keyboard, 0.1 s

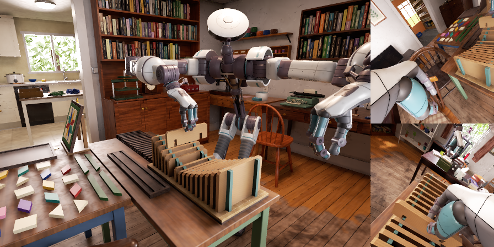R 6 262 932, 0 100 2, 59 1 -80, 8, tips 20 45 154, 31 73 154, 6 73 155. L 355 207 515, 0 100 0, 97 0 23, 17, tips 19 -40 153, 30 -78 155, 6 -78 155. Base. Camera 487, 0 26 97, 100 1 0

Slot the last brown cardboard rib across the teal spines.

R> d6 f12 s9 x8 L> x1
